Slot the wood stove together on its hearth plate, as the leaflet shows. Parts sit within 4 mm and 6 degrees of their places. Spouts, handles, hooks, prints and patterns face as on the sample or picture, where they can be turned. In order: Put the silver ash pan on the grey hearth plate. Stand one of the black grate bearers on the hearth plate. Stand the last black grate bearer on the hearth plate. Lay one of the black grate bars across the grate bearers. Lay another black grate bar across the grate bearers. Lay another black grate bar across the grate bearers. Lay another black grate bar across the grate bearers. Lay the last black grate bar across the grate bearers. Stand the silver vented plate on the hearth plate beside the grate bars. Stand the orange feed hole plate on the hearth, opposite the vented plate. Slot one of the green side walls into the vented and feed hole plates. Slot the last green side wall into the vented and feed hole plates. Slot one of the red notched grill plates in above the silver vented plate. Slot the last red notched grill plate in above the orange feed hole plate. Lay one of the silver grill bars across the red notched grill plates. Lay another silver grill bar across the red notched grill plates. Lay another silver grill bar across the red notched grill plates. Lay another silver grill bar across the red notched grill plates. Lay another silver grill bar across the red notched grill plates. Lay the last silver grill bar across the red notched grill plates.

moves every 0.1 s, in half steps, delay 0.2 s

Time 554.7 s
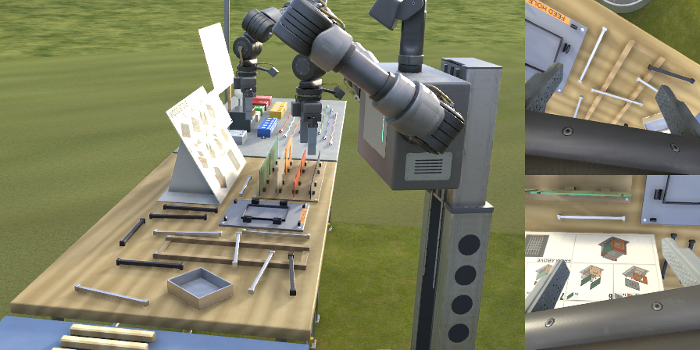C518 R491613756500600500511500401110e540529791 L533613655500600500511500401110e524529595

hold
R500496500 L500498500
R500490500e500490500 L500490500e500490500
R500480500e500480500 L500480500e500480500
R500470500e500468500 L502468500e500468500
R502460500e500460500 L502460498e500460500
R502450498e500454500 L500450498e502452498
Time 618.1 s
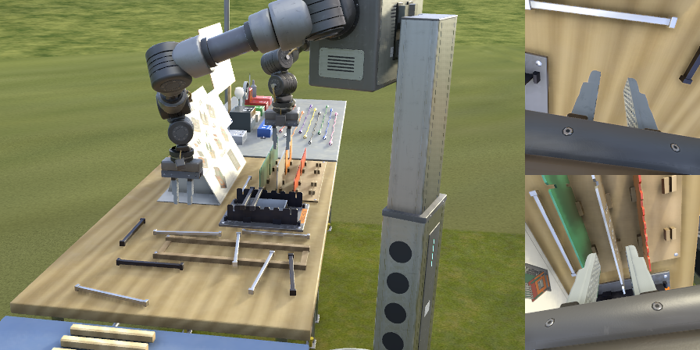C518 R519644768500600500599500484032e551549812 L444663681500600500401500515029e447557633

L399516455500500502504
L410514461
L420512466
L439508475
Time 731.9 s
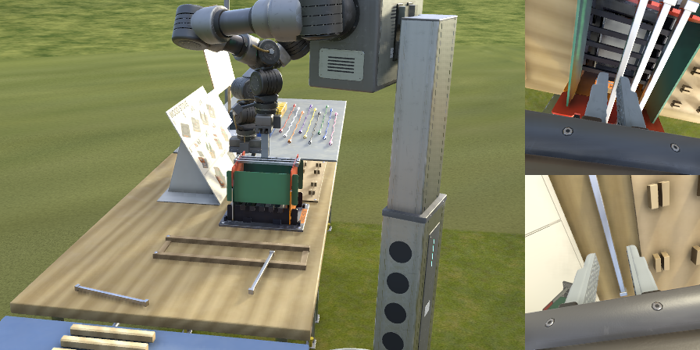C518 R489669771500600499599500486034e529556790 L505630698500600500510500599012e456536673

L475522409500462500500
L481528411500462500500e470528426
L483534409500462500504e476532421
L487538409498462500500
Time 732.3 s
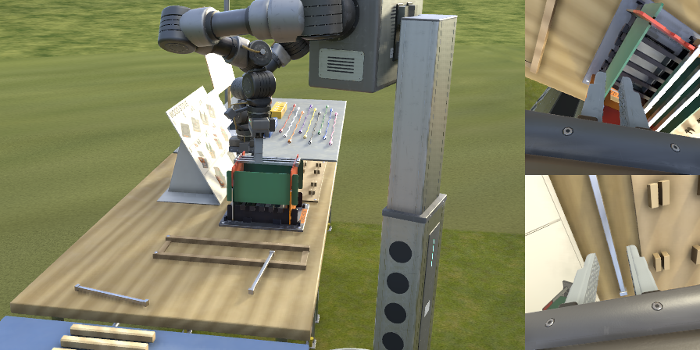C518 R489669771500600500599500486034e529556790 L500631681500600500485500599017e449538659

L489542406498462500500
L493544406500462500500
L497542408500462500504
L499542408500460500500
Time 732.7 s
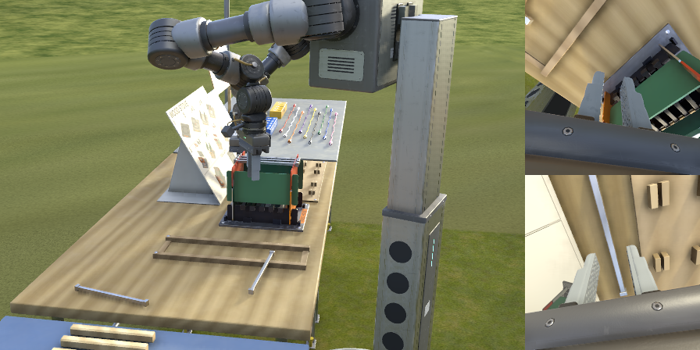C518 R489669771500600499599500486034e529556790 L497639663500600500459500591021e445546642

L501542410500462500500
L503544408500462500500
L507542407500462500505
L511542409500460500500
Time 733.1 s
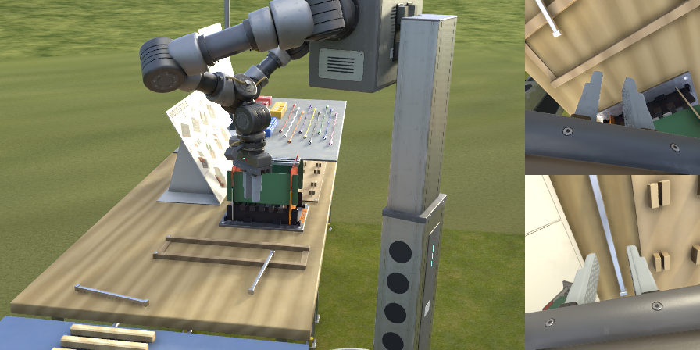C518 R489669771500600499599500486034e529556790 L497647645500600500436500577025e445555618

L513542409500462500500
L517542409500462500500
L519542409502462500503
L519538415502464500500
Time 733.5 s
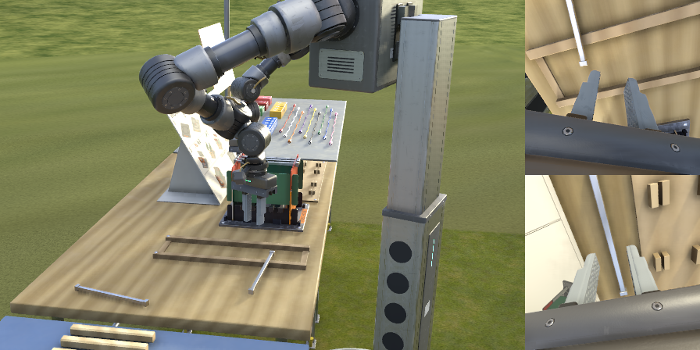C518 R489669771500600500599500486034e529556790 L499656626500600500418500557030e453561588

L518536421500468502500
L513526441500476502500
L510518459502482500500
L505508482502490500500
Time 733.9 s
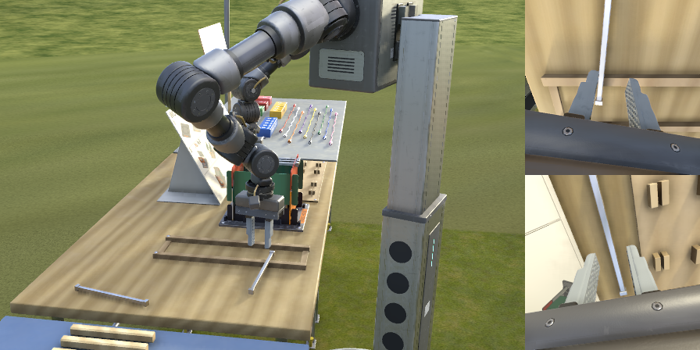C518 R489669771500600500599500486034e529556790 L503664609500600500406500535033e467559564

hold
hold
hold
hold
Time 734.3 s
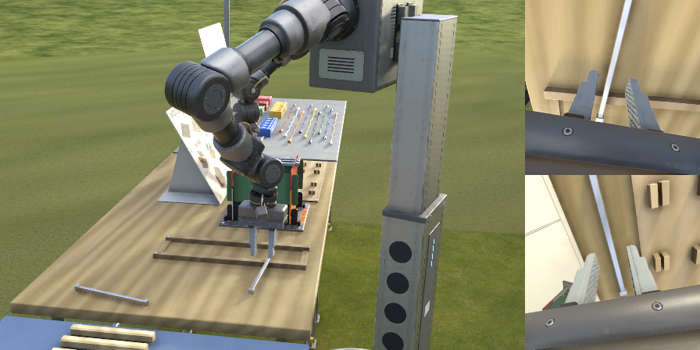C518 R489669771500600499599500486034e529556790 L504667603499600500404500527033e472558558

hold
L502500502
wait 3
L500518500504500498493
L498536498508500498491
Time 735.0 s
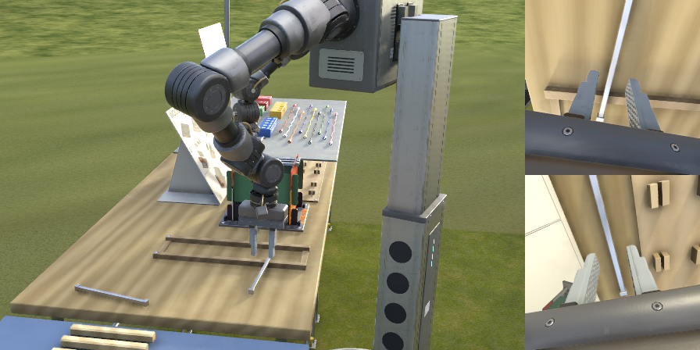C518 R489669771500600499599500486034e529556790 L504667603500600500404500527033e472558559

L498546498510500497500
L498540500510500497500
L500532502
L500524502
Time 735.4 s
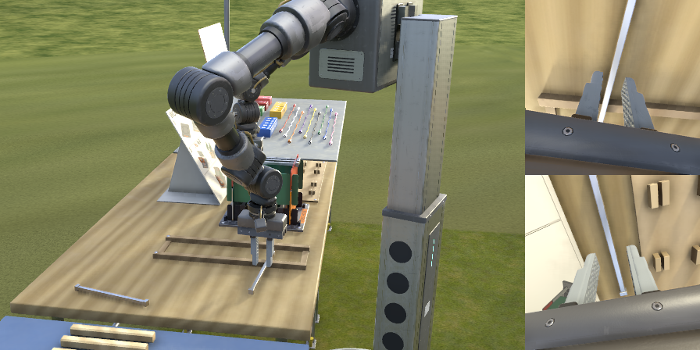C518 R489669771500600500599500486034e529556790 L504674603501600505404500527024e473560558

hold
L500504500
hold
L502500498500500500476
